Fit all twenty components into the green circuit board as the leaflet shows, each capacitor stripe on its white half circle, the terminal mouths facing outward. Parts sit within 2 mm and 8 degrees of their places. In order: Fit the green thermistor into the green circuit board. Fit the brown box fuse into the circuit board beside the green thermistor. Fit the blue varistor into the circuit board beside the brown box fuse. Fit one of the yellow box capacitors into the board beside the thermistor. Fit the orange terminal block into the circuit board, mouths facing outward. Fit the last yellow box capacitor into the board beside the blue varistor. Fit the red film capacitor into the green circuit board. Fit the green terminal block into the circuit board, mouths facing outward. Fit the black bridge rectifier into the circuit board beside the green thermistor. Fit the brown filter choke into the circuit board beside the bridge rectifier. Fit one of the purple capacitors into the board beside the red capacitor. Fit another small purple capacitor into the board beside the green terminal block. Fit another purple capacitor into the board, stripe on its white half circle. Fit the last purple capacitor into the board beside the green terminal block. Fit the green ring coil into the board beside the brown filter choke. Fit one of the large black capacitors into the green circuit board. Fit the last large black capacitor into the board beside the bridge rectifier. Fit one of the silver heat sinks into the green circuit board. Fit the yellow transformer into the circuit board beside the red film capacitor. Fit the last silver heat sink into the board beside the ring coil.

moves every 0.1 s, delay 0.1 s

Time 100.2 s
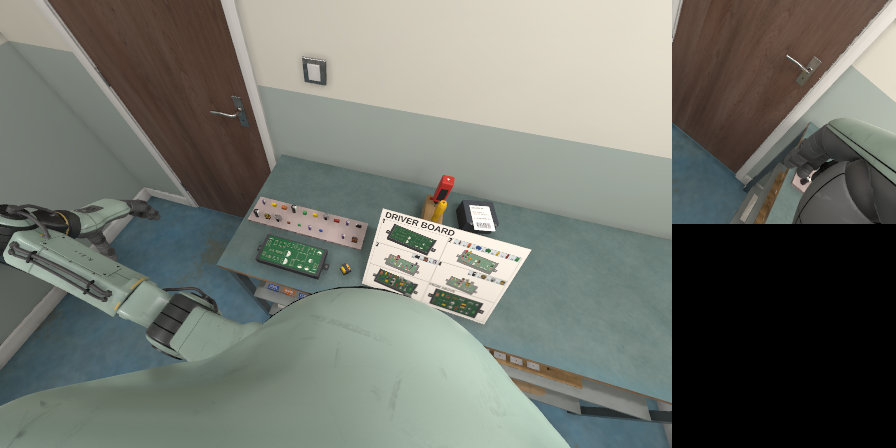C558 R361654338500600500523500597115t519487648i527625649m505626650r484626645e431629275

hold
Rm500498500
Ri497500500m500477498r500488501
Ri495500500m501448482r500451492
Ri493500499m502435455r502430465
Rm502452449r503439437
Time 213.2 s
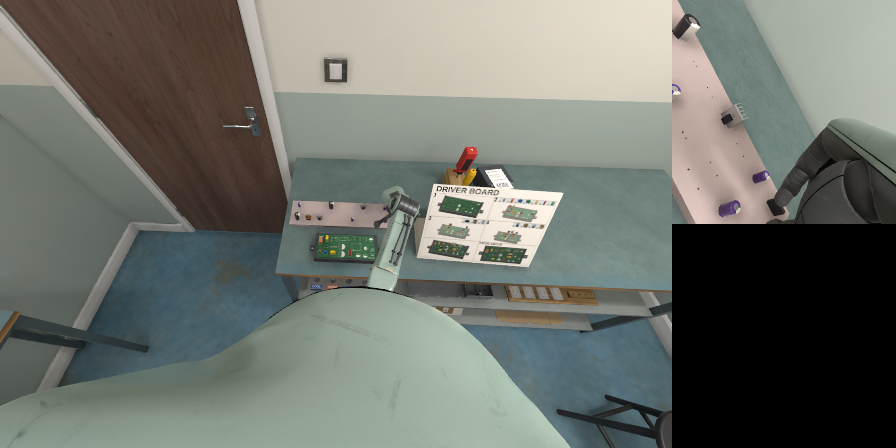C558 R559717405531594512479494598006t519538649i521574651m508552590r487548579e521654288

R512500523501519499500
R510501520501516499500
R507504514501512499500
R504505508501507499500
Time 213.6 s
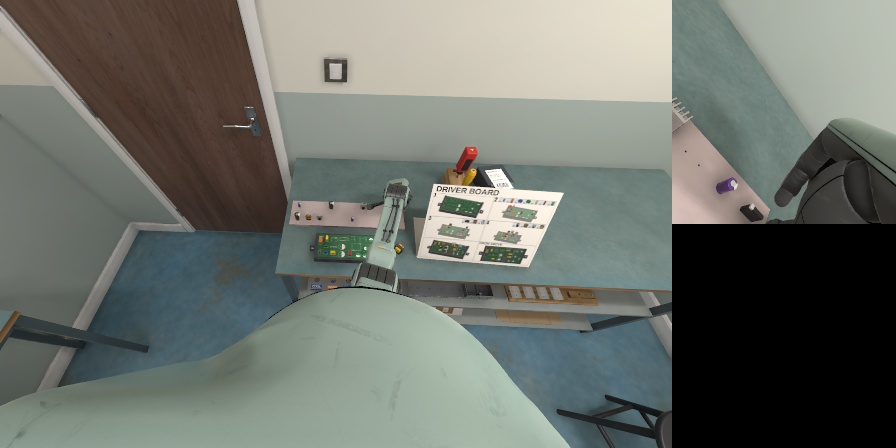C558 R564717414534594504507493600006t519538649i521574651m508552590r487548579e522647299

R502504502
hold
hold
hold
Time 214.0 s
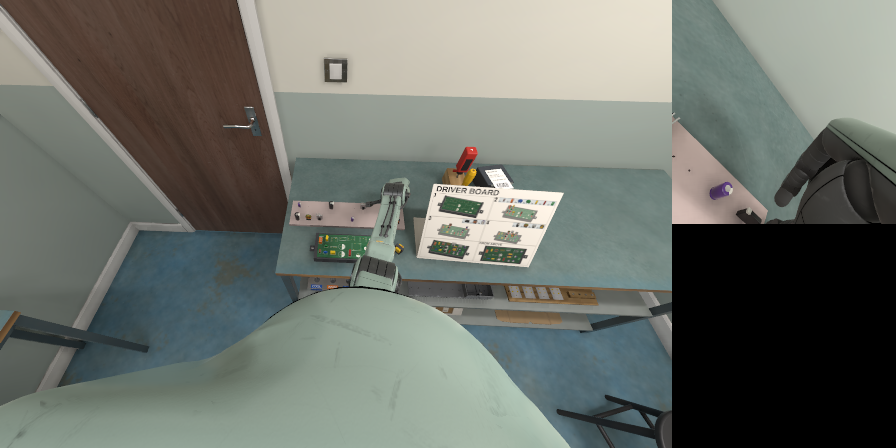C558 R565718415534594503511493599006t519538649i521574651m508552590r487548579e522645303

R499506500t500501500i500499500
R499512500
R500514500
R500513500
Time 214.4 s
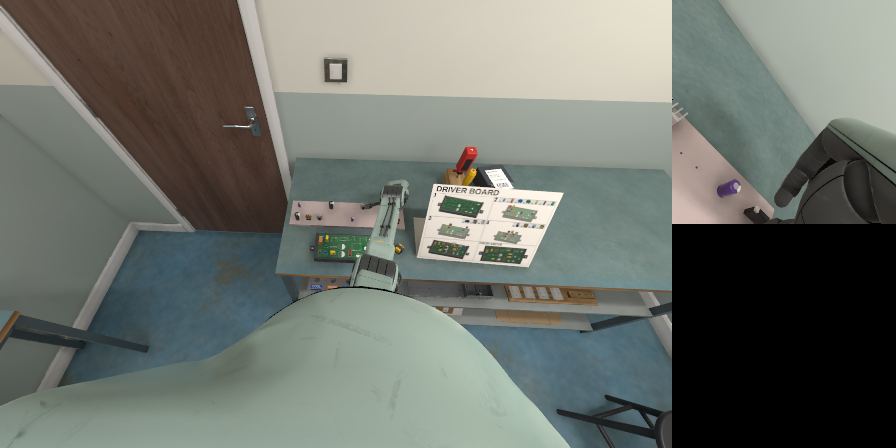C558 R565722415535594503510493599005t520539649i521574651m508552590r487548579e522644304

R500511500
R500508500
hold
hold
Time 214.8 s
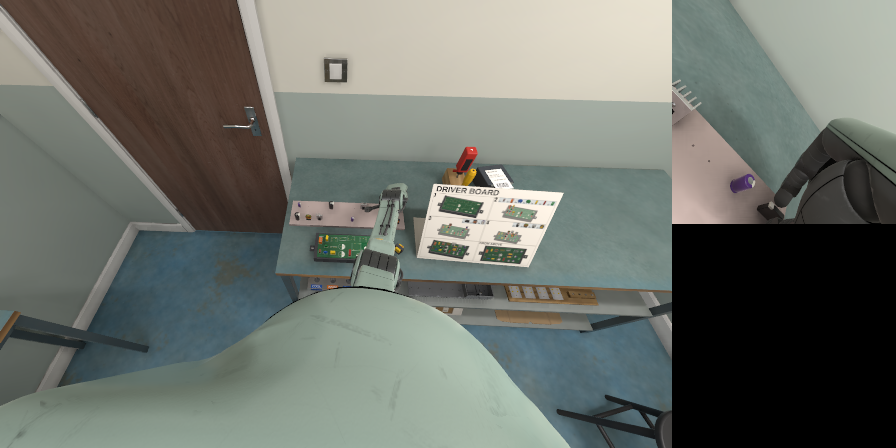C558 R565726415535594503510493599005t520539649i521573651m508552590r487548579e523643306

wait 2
Rt500501500i500497500
Rt500504500i501494500
Ri501493500
Rt500504500i501493499
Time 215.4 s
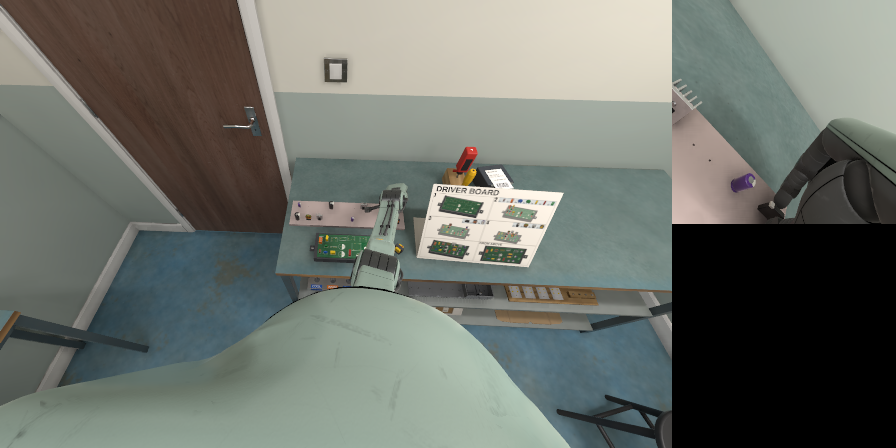C558 R565726415535594503510493599003t520540649i521572651m508552590r487548579e523643306

Rt500504500i501494499
Rt499504500
Rt500501499i500498499
Rt500505498i500494498m500500498r500500498
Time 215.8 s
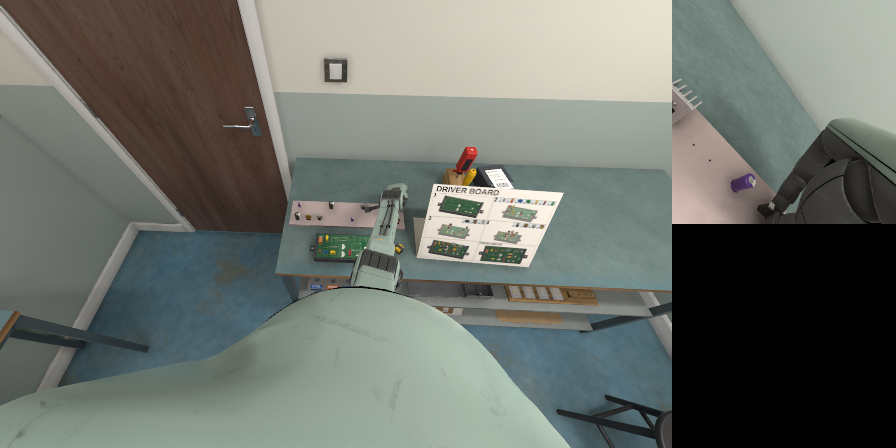C558 R565726415535594503510493599000t520544649i522565650m508552590r487548579e523643306

Rt501508497i501491497m500499496r500500496
hold
Rm500500496r500500496
Rm500500496r500500497
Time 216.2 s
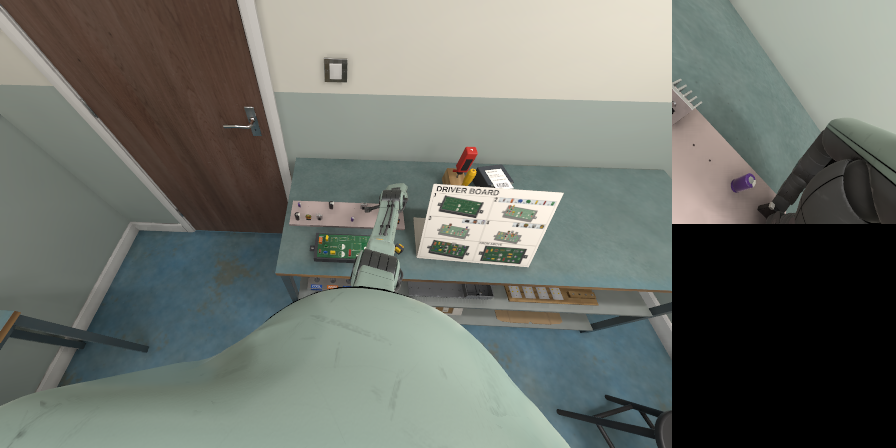C558 R565726415535594503510493599000t520545648i522564650m508552587r487548577e523643306

Rm500500496r500500497
Rm500500496r500501497
R499494500
R498488499m500500496r500501497
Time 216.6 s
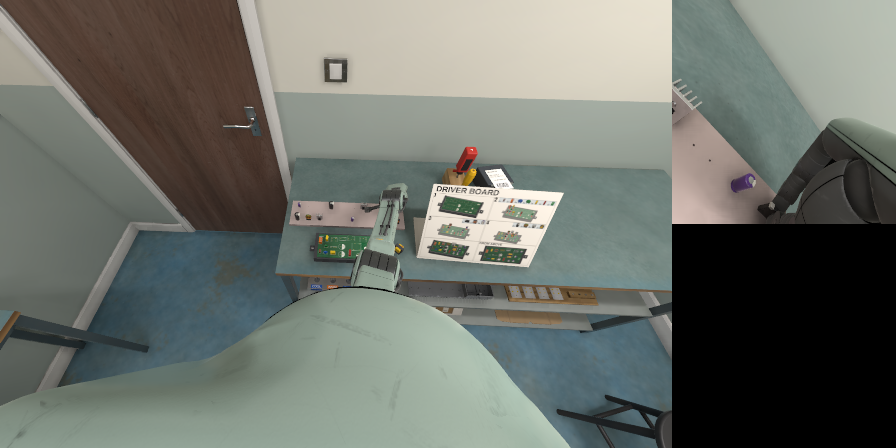C558 R565726415535594503510493599000t520545648i522564650m508552582r487549572e523643306

R490484493
R482483487m500501497r500501497
R473486480
R465490475499501500500
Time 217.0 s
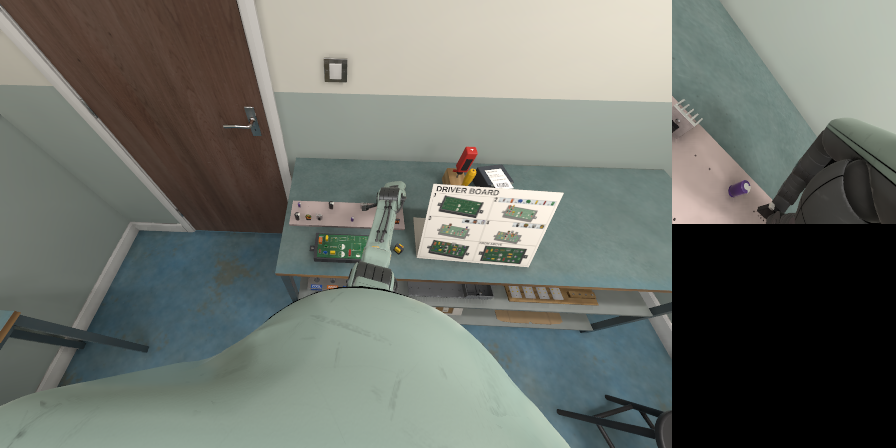C558 R561720412534594504510493599000t519545648i522564650m508552578r487550569e519648299

R458495470m500501498r500502499
R453498467
R450500465499501500500
R450501464
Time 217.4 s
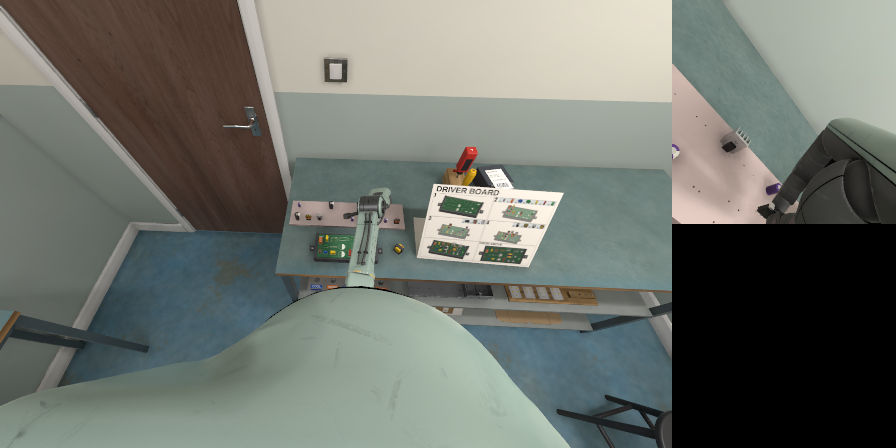C558 R543717399534594503511493599000t519545648i522564650m508554576r487552567e510658282

R450501464
R450501464499501500500
R451501465
R453502467
